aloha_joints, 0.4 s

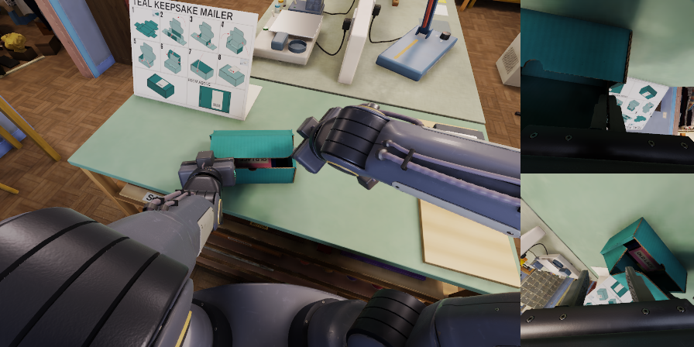R joints -40 -3 -2 124 -55 43 15, 411 -102 183, 68 8 -73, -59 64 -49, 54. L joints -93 40 -72 142 25 -28 9, 442 112 101, 91 3 -42, -6 100 -7, 2. Torso joints 453. Base. Head 0 54. Camera 44 -1 577, 58 0 -81, 0 -100 0
[-1.619, 0.695, -1.258, 2.472, 0.445, -0.483, 0.155, 0.01, -0.699, -0.054, -0.038, 2.158, -0.964, 0.750, 0.256, 0.49, 0.453, 0.000, 0.000, 0.000, 0.000, 0.950]

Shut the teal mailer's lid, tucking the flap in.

[-1.617, 0.694, -1.256, 2.474, 0.444, -0.489, 0.157, 0.00, -0.663, 0.065, -0.084, 1.949, -0.510, 0.825, -0.323, 0.53, 0.453, 0.000, 0.000, 0.000, 0.001, 0.950]
